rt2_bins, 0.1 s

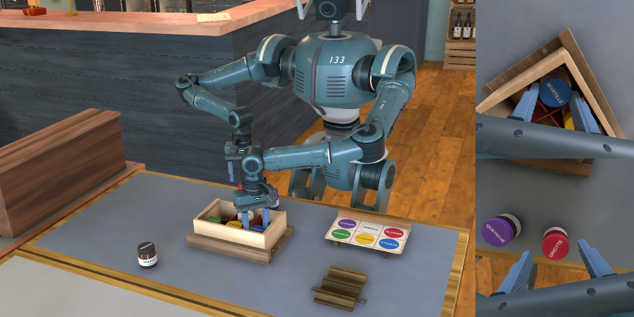R 312 -168 90, 0 1 -100, 57 -82 -1, 70. L 517 37 68, 0 0 -100, 84 -55 0, 46. Base. Camera 1511 840 840, -70 -60 -40, -63 77 -5

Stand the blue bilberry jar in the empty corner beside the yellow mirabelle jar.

0 128 128 128 128 128 128 94 128 128 127 128 128 128 125 128 128 128
